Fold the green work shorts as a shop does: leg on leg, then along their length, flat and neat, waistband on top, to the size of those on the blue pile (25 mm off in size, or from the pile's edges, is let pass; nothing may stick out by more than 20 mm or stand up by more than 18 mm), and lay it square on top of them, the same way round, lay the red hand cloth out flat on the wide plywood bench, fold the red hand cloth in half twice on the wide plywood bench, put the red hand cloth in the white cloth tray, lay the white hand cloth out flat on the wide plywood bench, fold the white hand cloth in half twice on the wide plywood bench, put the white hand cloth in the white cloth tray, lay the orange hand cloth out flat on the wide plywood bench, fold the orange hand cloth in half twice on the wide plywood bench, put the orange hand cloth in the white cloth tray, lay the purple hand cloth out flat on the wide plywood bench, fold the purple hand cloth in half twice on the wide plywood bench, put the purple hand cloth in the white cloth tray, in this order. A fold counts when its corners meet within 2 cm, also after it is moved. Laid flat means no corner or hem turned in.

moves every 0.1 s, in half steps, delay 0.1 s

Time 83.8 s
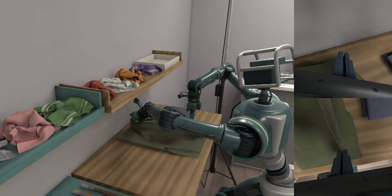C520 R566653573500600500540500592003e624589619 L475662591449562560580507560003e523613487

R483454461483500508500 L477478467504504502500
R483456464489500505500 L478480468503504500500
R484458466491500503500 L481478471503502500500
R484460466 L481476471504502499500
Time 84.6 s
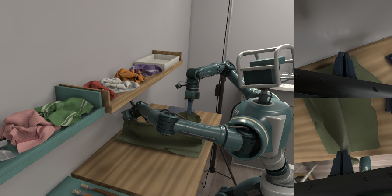C520 R559634557493598484539517590003e620583613 L466652577452558566582504557003e521610472

R482464460496500501500 L483482470504502499500e500496470
R482466460 L481484468506502500500e500496470
R482470460499500501500 L483484467506502500500
R482472460 L484486468504502499500
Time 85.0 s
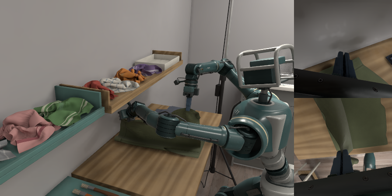C520 R555626548493598482539520590003e616580606 L462648570453555569583501556003e520610465

R482474460501500499500 L484488468503502500500
R483474458504500499500 L483490464501504501500
R482476457507500499500 L483490464
R482478457506500497500 L484490466501502501500
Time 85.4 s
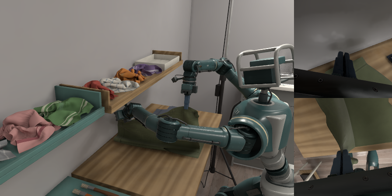C520 R551620539493598483539518590003e610577597 L459646563454554571584500554003e521611458

R480480455506500497500 L484492466501502501500
R479480454506500497500 L483494464503504500500
R480482453506500497500 L483494464
R482486457506500497500 L486494467501502501500
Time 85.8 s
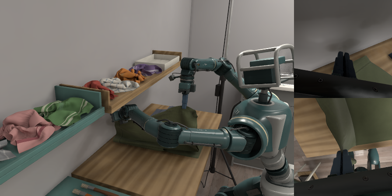C520 R546616529495599488539513591003e605575583 L455644555455552573585500552003e521613452

R487490468 L491496476
R492494480503500500500 L493498484500502500500
R497496491
L499500499
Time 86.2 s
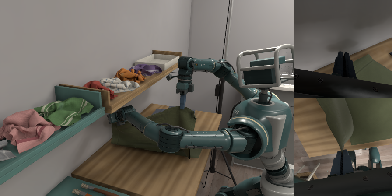C520 R543613522497600492540509591003e601575573 L453643549456552574586500551003e521615449

hold
hold
hold
hold
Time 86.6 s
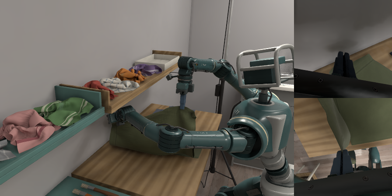C520 R543613521497600492540509591003e601575572 L453643549456552574586500551003e521615449

hold
hold
hold
hold
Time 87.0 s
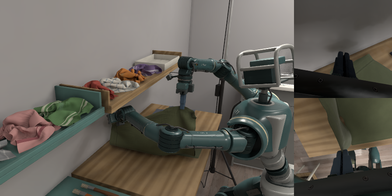C520 R543613521497600492540509591003e601575572 L453643549456552574586500551003e521615449

hold
hold
hold
hold
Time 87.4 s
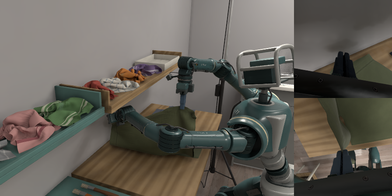C520 R543613521497600492540509591003e601575572 L453643549456552574586500551003e521615449

hold
hold
hold
hold
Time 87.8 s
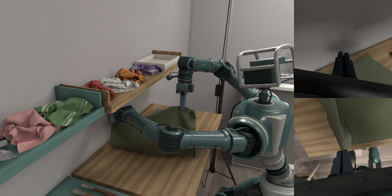C520 R543613521497600492540509591003e601575572 L453643549456552574586500551003e521615449

hold
hold
hold
hold
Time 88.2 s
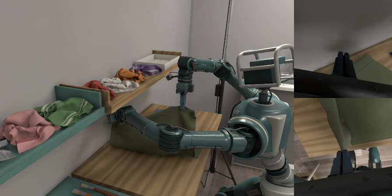C520 R543613521497600492540509591003e601575572 L453643549456552574586500551003e521615449

hold
R500504503499500501500 L501502501
R504512507496500501500 L501504504499500501500
R508522514494500503500 L504508507497502503500
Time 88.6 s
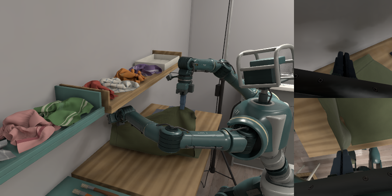C520 R543614522496600491539510591003e601575573 L453643549456552573586500551003e521615449

R511530520493500504500 L505508511497502503500
R512534524490500504500 L507512513496502504500
R513534529490500504500 L507512516496502504500
R515532530490500504500 L508512517494502505500
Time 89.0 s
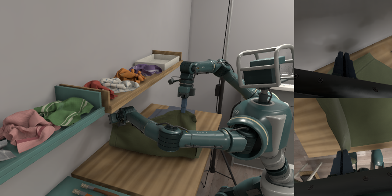C520 R546621526493599485539517591003e603577583 L454645552456553572587504550003e521615450

R515530530490500504500 L508512520493502507500
R513528532490500504500 L511510523493504507500
R514526533489500505500e527512552 L510512526493504507500
R517526533489500505500 L510512526493504507500e498490524
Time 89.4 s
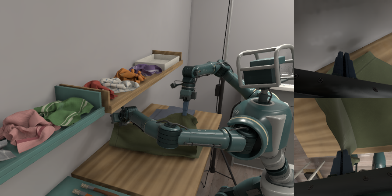C520 R549628533490597477538525589003e607580596 L456648556455554571587511548003e521614454

R517526533490500504500 L510512526493504507500
R516526534490500504500 L510512526493504507500
R513526534489500505500 L510514526491504505500
R513526534489500505500 L510514526491504508500
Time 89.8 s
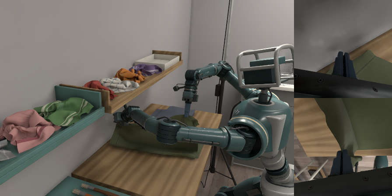C520 R552634541486594469537534586003e614584607 L458651562454556569588518544003e520612459

R514528533490500504500 L509514524491504508500
R514528533490500504500 L511514523491506508500
R514528533490500504500 L511516523491506508500
R514528533489500505500 L511516523491506508500
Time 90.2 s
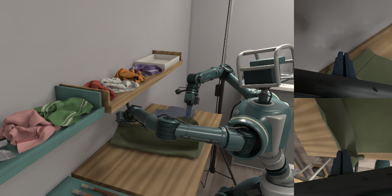C520 R556640548483591461536542583003e620590617 L460654568453558567588526539003e520612464

R512530533489500505500 L509516522491506508500
R512530533490500504500 L511516523491506508500
R513528532490500504500 L511518523491506508500
R514528533489500505500 L509518522491506508500
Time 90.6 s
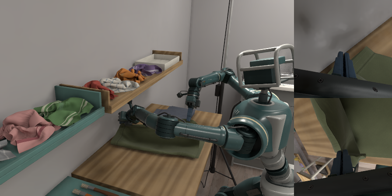C520 R559647555480587454534550580003e627598626 L463657573453560565588534533003e520612470

R514530533489500505500 L509516522491506508500
R514530533490500504500 L511516523491506508500
R513528532490502504500 L511518523491506508500
R513528532489500505500 L508518523490506510500
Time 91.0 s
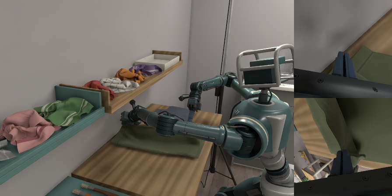C520 R562653562477582447532558575003e636606632 L465661578452561563587541527003e521613475

R514530533489500505500 L511516523490506510500
R514530533489500502500 L511516523490508510500
R513528532490500504500 L511516523488510511500
R512528533489500505500 L512518522485510511500e507498531
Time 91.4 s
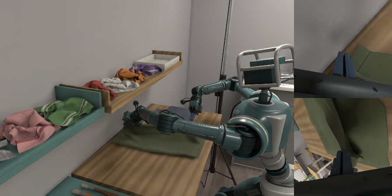C520 R565660569474576440530565569003e645615636 L467665583451562561585549518003e521614481

R514528533489500505500 L512518522485510511500e509498530
R513528532489500505500 L512514522487510509500e508502529
R510526529490500504500 L512516519488508508500e508502526
R509518522494500503500 L508512514493506507500
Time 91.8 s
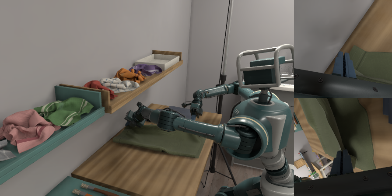C520 R568666577471569434527572563003e653622638 L469669587450565558582557506003e523614488

R507512513496500501500 L505508509496504504500
R503506506 L503502503497502503500
R500502503 L501500501
hold
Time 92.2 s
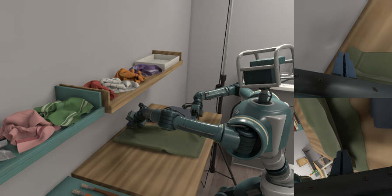C520 R569668579471567432527574561003e656624638 L471670589450565557580560502003e524614491

hold
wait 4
R503502503499500501500 L501502501
R504506504 L501504504497502500500
R505510509 L504508507496502501500
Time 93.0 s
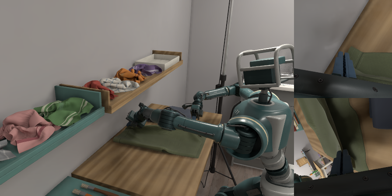C520 R569669579471567432526575561003e657625638 L471670589450565556580560502003e524614491

R507512510499500501500 L507508507496502501500
R508514512496500501500 L508508509494502503500
R508514512 L507508510494504503500
R509514513499502501500 L507510510494504503500
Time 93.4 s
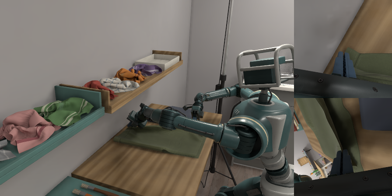C520 R571671582470565430526576560003e659626638 L472672591450567555579561498003e525615493

R508514512 L505508509494502503500
R507512507499500501500 L505506506
R504508507 L503506503499502501500
hold
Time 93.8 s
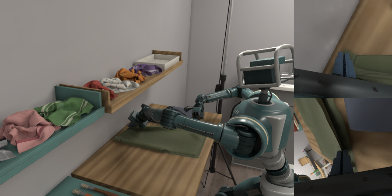C520 R572674584469564430525577559003e661628638 L473674593450568553579562495003e526616496

hold
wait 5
R500500500500500500510 L500500500500500500510
R501500501500500500505 L500500500500500500505
R501498501
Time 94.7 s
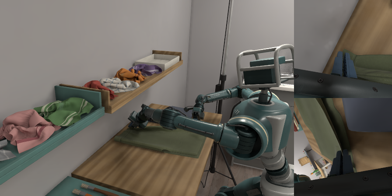C520 R572674584469564430525577559008e662628638 L473674593450568554578562495009e526616496

L501498501
R500498500500500500508 L501498501500500500507
R501498501 L500498503
R500498503500500500512 L500498503500500500511
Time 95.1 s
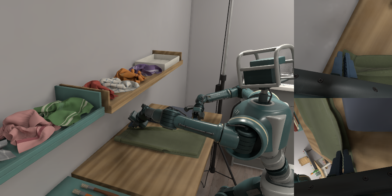C520 R572674584469564430526577559005e662628638 L474674593450568554578562495006e526616496

R500496503 L501498501
R503496503500500500515 L501496501500500500514
R503496503 L501494501
R501496504500500500508 L503494503500500500510
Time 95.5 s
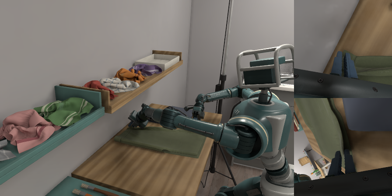C520 R573673585469564430526577559014e662628638 L474673594450568554578562495012e526616496

R503492509 L504492504
R505490514 L505486509
R508488517 L507480510
R509488519500500500503 L510478510
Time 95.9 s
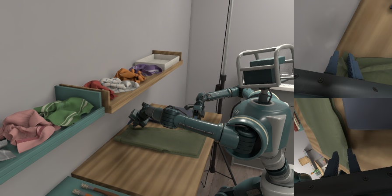C520 R573672587469564430526577559022e664627638 L474671595450568554578562495022e527615497

R508486520 L511476506500498497500
R508486517501498499500 L510478502502496496503
R508486517506500497500 L510478496507490490500
R508488517510500496503 L512478489512482483500
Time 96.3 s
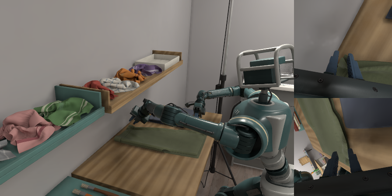C520 R575669591469565430526576559025e666626638 L477666596450568553579561496022e527612497

R509488513511500495500 L519478482515480481500
R511486512511500495500 L523480478515480481500
R511484512511500495500e501480499 L528478471515480481500
R511486512510500493503 L531478466516480479500
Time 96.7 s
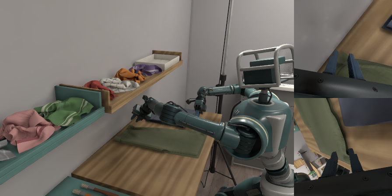C520 R577666594471571436528570565028e667624638 L481661592452569553586549514025e526608492

R512484510511500495500 L535476459515478478500e493470452
R514484512511498495500 L537478455513478479500
R515484510511500495500 L540478452515480481500
R512484507510500496500 L540478449515482481500
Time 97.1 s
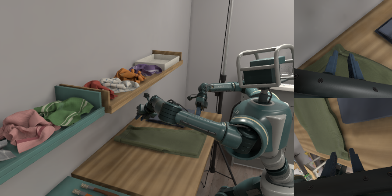C520 R580662597475577442531563571031e668620637 L488656584454570554589532533025e524602481

R510486505507500496500 L532482459510486485500
R507490504506500497503 L521488472505490490500
L510496488503494494500
hold
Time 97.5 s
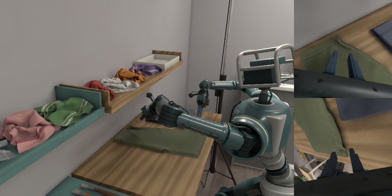C520 R582659598477582447533558575031e669618637 L495652575455571555587520545025e523600471

hold
hold
hold
hold
R494500500501496501500 L502500493497504500500
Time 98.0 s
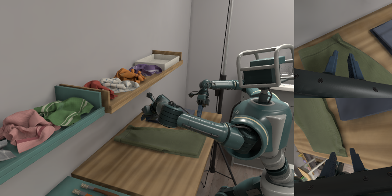C520 R583659598477582447533558575034e669618637 L496652574456571555587518546025e523600470

R487498498504490504503 L508500485494506500504
R479496495508484506500 L514500471494510500500
R472496493512478510503 L520502462492516500506
R466498493514474512500 L520504457490518498500e504492458
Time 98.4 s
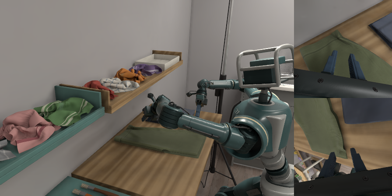C520 R579659598479583449523555580039e665617638 L498652570459573555589520540032e523600467

R466498496514472512500 L521504455490518498504
R465498495515472513500 L523504457487520498500
R466498493515472513505 L521506458487520498504
R468500495514472512500 L521506461490518498500
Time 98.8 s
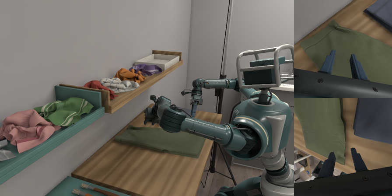C520 R571658596481587454500547589043e656616637 L503653560468578554595522524040e524599458

R468500495512474513500 L520506462490518498504
R466500493514474515500e466486493 L515508464487520498500
R468500492515472513505e462488492 L517508465487520498503
R469500493515472513500 L517508468489518500500
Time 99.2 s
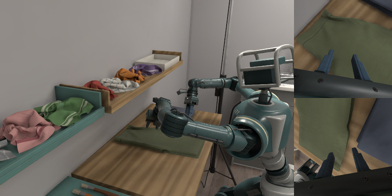C520 R564658595482590460477536590048e647615636 L507655552477583551597522508047e524600450

R470500495514474512500 L515510469489518500504
R470500495514474512500 L512510472490518498500
R471500492515472513504 L511510473489518497500
R471502492514472512500 L511510473489518497500
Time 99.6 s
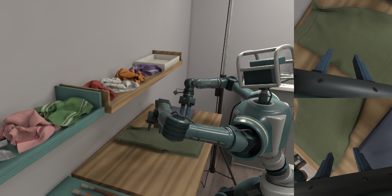C520 R557658594481592466455523586053e640614634 L510657545485587547598521493051e525602445

R471504492511470509500 L511512476487516495503
R473508492510470507500 L511516479489514494500
R476514492508470506500 L511518479488514493500
R476520492510468505500 L509522478488514493500
